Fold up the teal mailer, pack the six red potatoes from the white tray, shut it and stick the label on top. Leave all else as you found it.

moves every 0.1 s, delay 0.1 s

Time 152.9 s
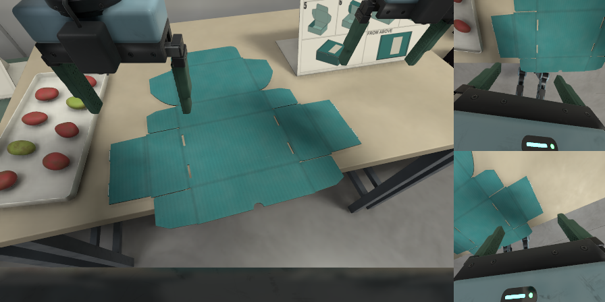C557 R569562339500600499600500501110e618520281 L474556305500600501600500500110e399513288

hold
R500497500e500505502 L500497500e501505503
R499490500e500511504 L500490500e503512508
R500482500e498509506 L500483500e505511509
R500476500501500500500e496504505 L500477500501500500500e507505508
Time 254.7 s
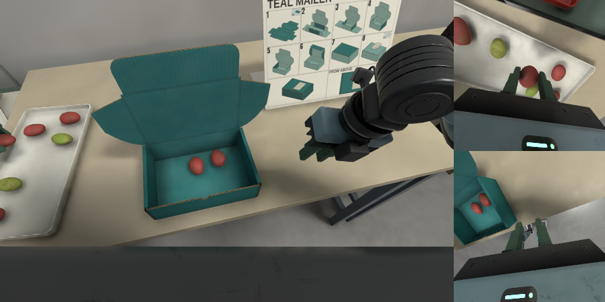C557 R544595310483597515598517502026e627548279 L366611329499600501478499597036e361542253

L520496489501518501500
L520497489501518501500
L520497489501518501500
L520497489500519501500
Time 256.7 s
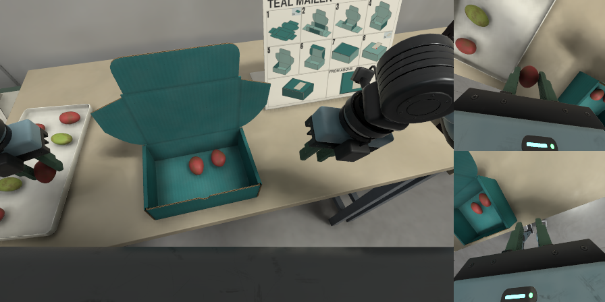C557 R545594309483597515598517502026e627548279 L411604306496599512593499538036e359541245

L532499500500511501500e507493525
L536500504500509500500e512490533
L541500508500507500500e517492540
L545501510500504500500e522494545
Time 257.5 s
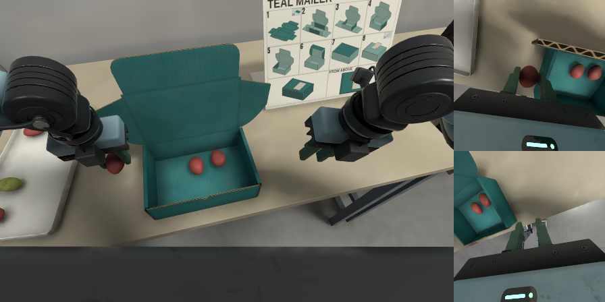C557 R544595309483597515599517502026e627548279 L449605314497599513597500523036e379537280

L551502516e545498539
L547502515e542499532
L529501509
L510499504501501500500
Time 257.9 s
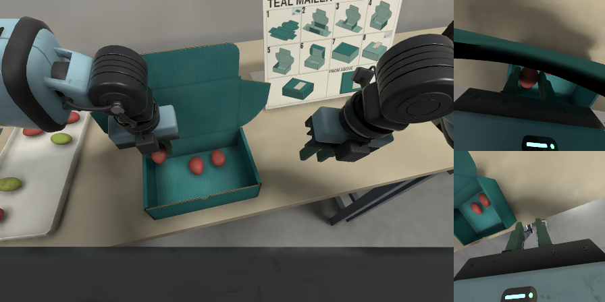C557 R544594309483597515598517502026e627548279 L467605319497599513597500523036e395536294

L500500500
hold
hold
hold
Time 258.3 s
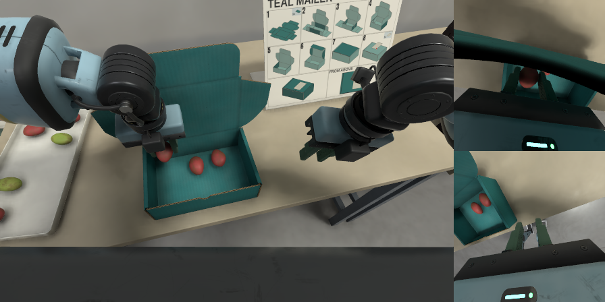C557 R544594309483597515598517502026e627548279 L468605320497599514597500522036e395536294

L499519500
L499538500
L499544499
L500538500
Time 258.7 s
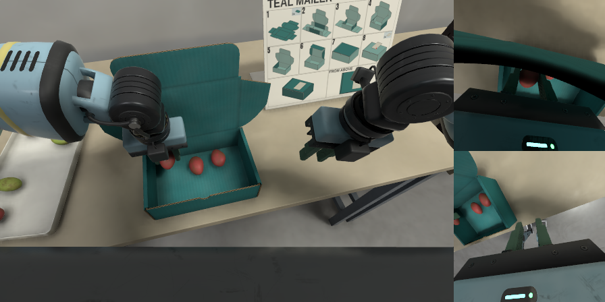C557 R545594309483597515598517502026e627548279 L467618320497599513597500522036e397544295

L500531500
L500523500500500500512
L500513499e503504501
L500504500
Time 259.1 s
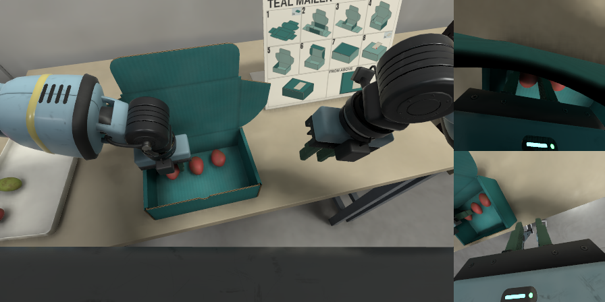C557 R545595309483597515598517502026e627548279 L467629319497599513597500522036e398549296

hold
hold
hold
L500496500
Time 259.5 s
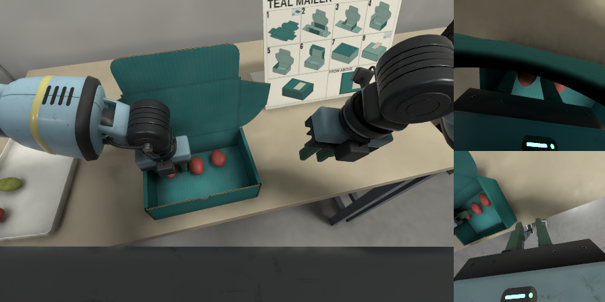C557 R544595310483597515598517502026e627548279 L468629320497599513597500522048e398549296

L500476500
L499456500
L496449497
L490456493
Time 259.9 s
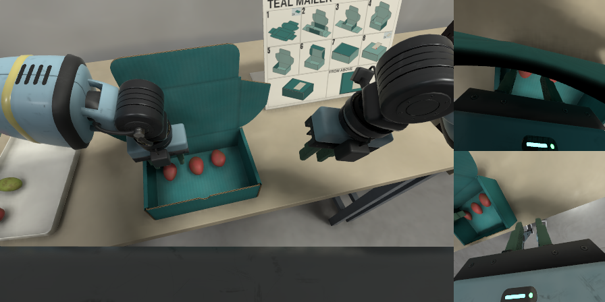C557 R544595310483597515598517502026e627548279 L467613319497599513597500522048e395541294

L478470486
L466484479500499500511e466489474
L456493477500495499500e460495465
L451498478499491499500e458501458
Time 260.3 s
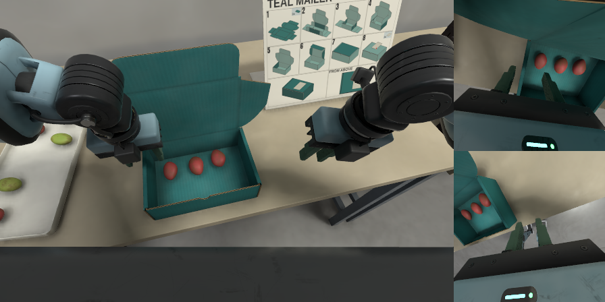C557 R545594309483597515598517502026e627548279 L453604311497599514597499525059e381536283

L449501482498488499500e460504454
L447503485497485499500
L446503487497484499500
L446501488498484499500
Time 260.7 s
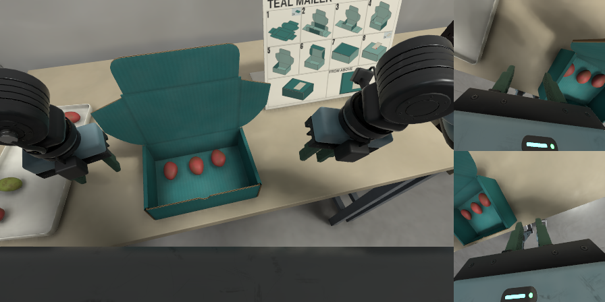C557 R544595309483597515598517502026e627548279 L430605304497599510589498545059e365539261

L446502487498483499500
L446503487498483499500
L446503487497483499500
L446502487497484499500
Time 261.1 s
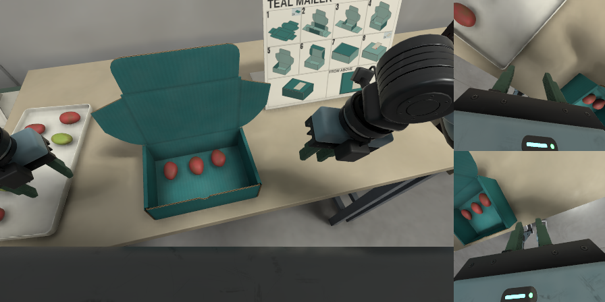C557 R544595309483597515598517502026e628548279 L406606299497600506575498567059e357543237

L447502488498484499500
L447502488498483498500
L446502488498483498500e501507465
L448504488498484499500e502507471
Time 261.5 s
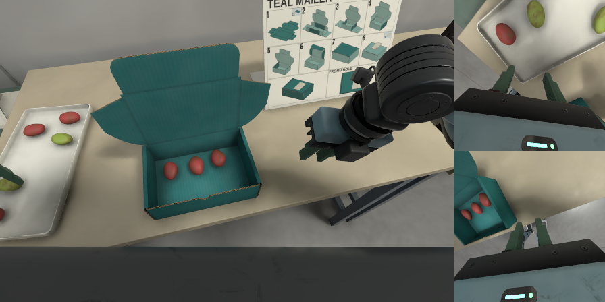C557 R544594309483597515598517502026e627548279 L382607293500600502556498583059e356545219

L455511489498486500500e502505479
L465516492499489500500e502504488
L480513496499494500500
hold
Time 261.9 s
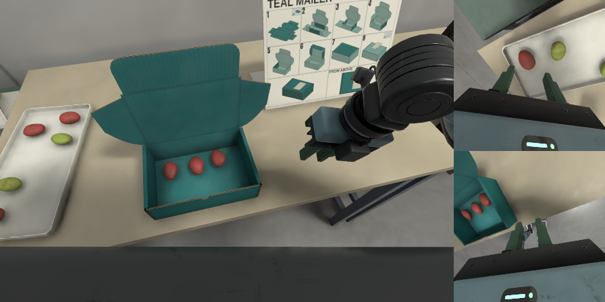C557 R545595309483597515598517502026e628548279 L367612290500600500541500591059e357547213

L500500500
hold
L500500500500499500497
L500503500500493500500
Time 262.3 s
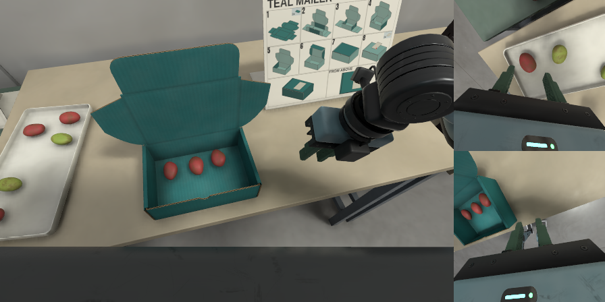C557 R544595309483597515598517502026e627548279 L367612290500600500541500591059e356547213

L499506500500486500500
L499508499500483500500
L499508499500482500500
L499508499500483500500
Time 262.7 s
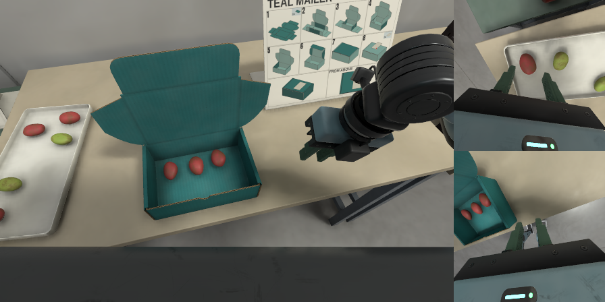C557 R544595309483597515598517502026e627548279 L366615289500600500518500598056e356547214

L499507499500483501500
L499507499500483501500
L500508499500483500500
L500508499500483500500
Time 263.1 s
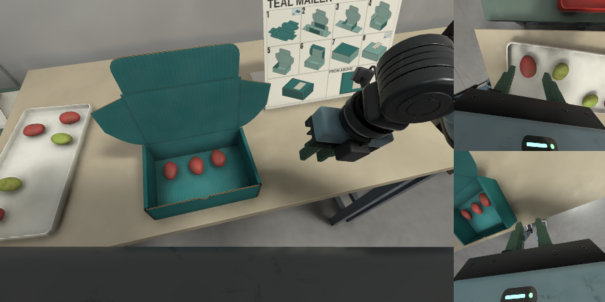C557 R544595309483597515598517502026e627548279 L366619289500600500492500600056e356546214

L499508500500483500500
L499510499500485500500
L499514499500489500500
L500519500500494500500e501503504
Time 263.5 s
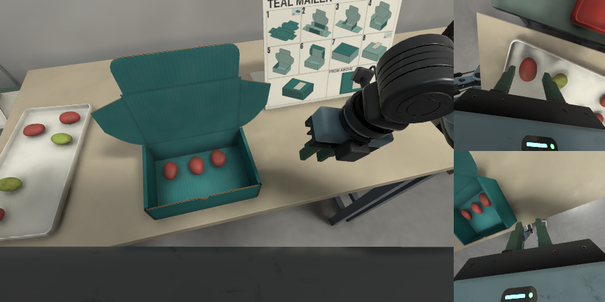C557 R544595309483597515598517502026e627548279 L366623289500600500470500595056e356546215

L500522500
L499515500
hold
L501500500
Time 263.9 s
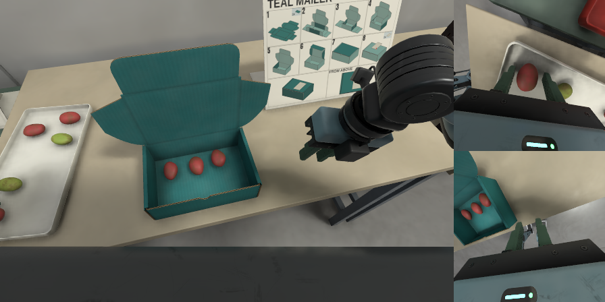C557 R544595309483597515598517502026e627548279 L365630289500600500468500595056e356547217

L501499500500500500473
hold
hold
hold
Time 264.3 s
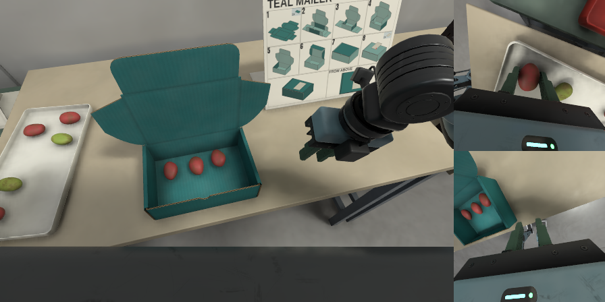C557 R544595309483597515598517502026e627548279 L366630289500600500468500595039e356547217

hold
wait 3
L500477500
L501456501500501500500
L507455502501504500500
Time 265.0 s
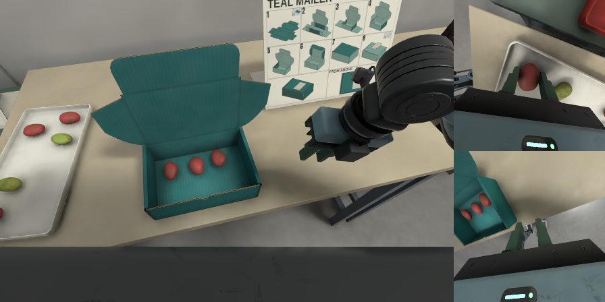C557 R545595309483597515598517502026e628548279 L366623289500600500468500595039e357547214

L514466504500508501500
L523479506500512501500
L530490508501516501500
L533496508501519501500
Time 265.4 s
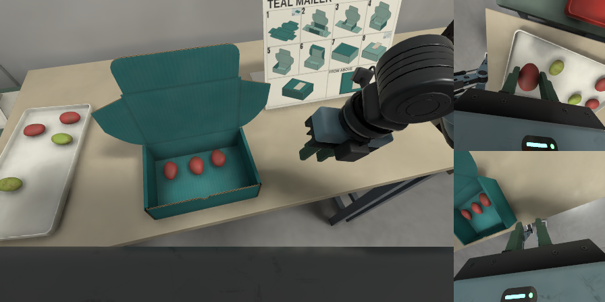C557 R544595309483597515598517502026e627548279 L373610291499600501482499598039e356546216

L534497508501519501500
L534497508501519501500
L534497508501519501500
L534498508501519502500
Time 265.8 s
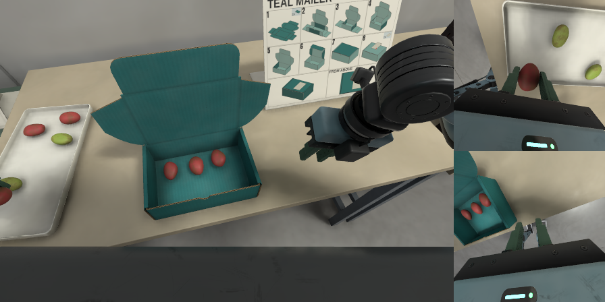C557 R544595309483597515599517502026e627548279 L388609294497600503512497599039e356544225

L534498508501518502500
L534497508500518501500
L534497508500519501500
L534497509501519501500e505494532
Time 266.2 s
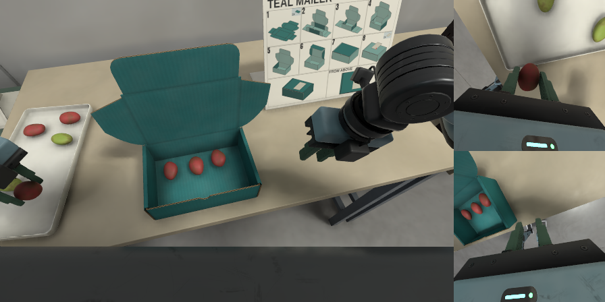C557 R544595310483597515599517502026e627548279 L403608298496600505539497592039e357543238

L534498509501519501500e507491533
L534497509501519501500
L534497508501519501500
L535497508501519501500
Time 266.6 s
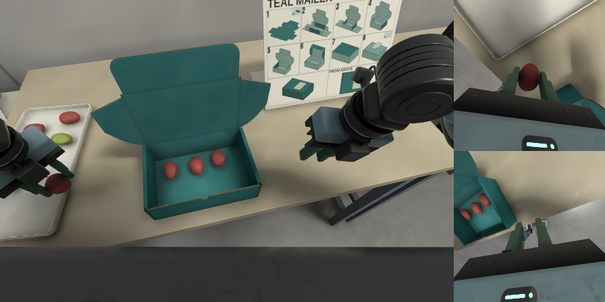C557 R544594309483597515599517502026e627548279 L418606301495600508564497577039e361540252

L535498508501519501500
L534497508501518501500
L534497508501518501500
L534498509501519501500e521492532
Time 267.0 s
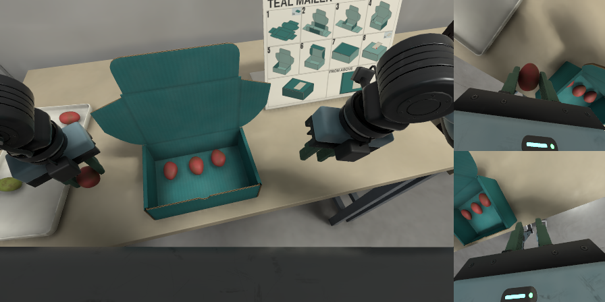C557 R544594309483597515599517502026e627548279 L434605305496599510583498556039e369538267

L535498509501518501500
L538497508501516501500
L541499506501513501500
L544499505501510501500e535495534
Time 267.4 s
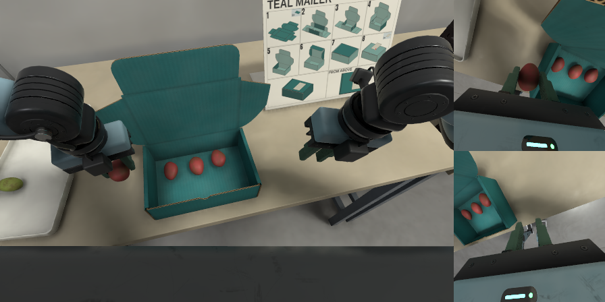C557 R544595310483597515599517502026e627548279 L450605309497599513595499532039e381536282

L546500504500507501500e541494534
L550500503500505500500
L553501503
L554501502
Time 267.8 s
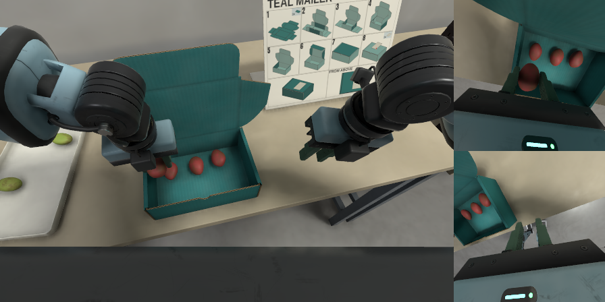C557 R545595309483597515599517502026e627548279 L471605310497599513597500523039e400535297

L554502502
L555501502e554501518
L551502501
L531501501
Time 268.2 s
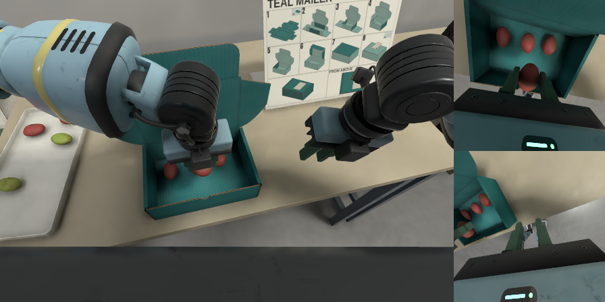C557 R544595309483597515599517502026e627548279 L495605311497599513597500523039e424536305

L510500500
hold
hold
hold
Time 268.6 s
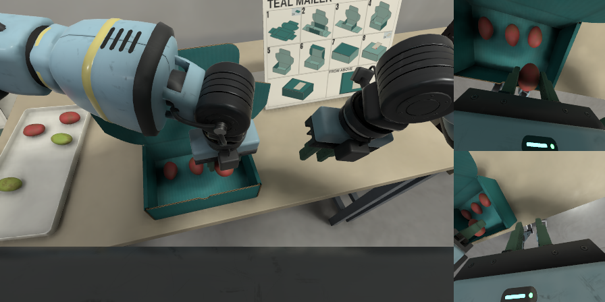C557 R545595309483597515599517502026e628548279 L501606311497599513597500523039e426536306

hold
L500519500
L500538500
L499544500
